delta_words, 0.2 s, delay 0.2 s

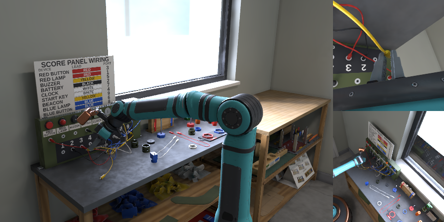R -334 536 1241, -66 75 0, 0 -1 -100, 11. Camera 1508, 0 28 96, 100 -1 0

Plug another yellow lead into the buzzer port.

R left 28 up 17 away 41 tipaway 1 cw 22 tipleft 2 close 11
